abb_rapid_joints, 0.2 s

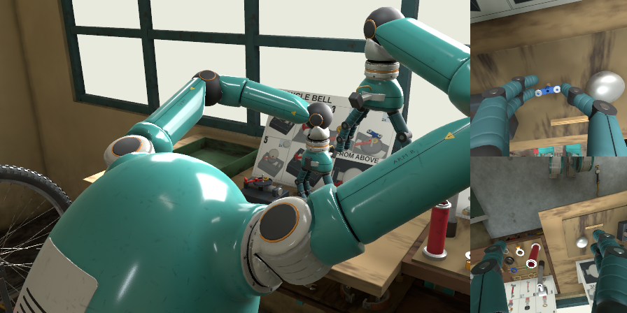R joints 158 76 -83 107 129 -106 -20, 405 -172 282, 0 0 -100, 0 100 0, 126, tips 0 -75 146, 12 74 147, -12 74 147. L joints 139 52 -102 90 -69 75 -31, 555 82 39, 0 0 -100, -4 -100 0, 35, tips 0 26 145, 12 -23 146, -12 -28 147. Torso joints 307. Base. Camera -365 -621 603, 63 70 -35, 74 -68 -3
T_ROB_R: MoveAbsJ [158.5,76.2,-82.5,107.2,129.3,-106.2,-19.9], vmax, fine, tool0;
T_ROB_R: g_MoveTo 126.1;
T_ROB_R: Set_thumb [0.0,-74.9,145.6];
T_ROB_R: Set_index [11.5,73.6,146.7];
T_ROB_R: Set_middle [-11.5,73.6,146.7];
T_ROB_L: MoveAbsJ [138.7,52.1,-102.2,90.2,-68.7,75.0,-30.8], vmax, fine, tool0;
T_ROB_L: g_MoveTo 34.5;
T_ROB_L: Set_thumb [0.0,26.1,145.2];
T_ROB_L: Set_index [11.5,-23.3,146.1];
T_ROB_L: Set_middle [-11.5,-27.7,146.8];
Set_torso [306.8];
Set_base [0.0,0.0,0.0];

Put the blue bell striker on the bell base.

T_ROB_L: MoveAbsJ [139.0,52.2,-102.0,90.1,-68.4,75.5,-30.9], vmax, fine, tool0;
T_ROB_L: g_MoveTo 18.9;
T_ROB_L: Set_thumb [0.0,21.5,143.7];
T_ROB_L: Set_index [11.5,-21.3,145.6];
T_ROB_L: Set_middle [-11.5,-21.3,145.8];
Set_base [-0.1,0.2,0.0];
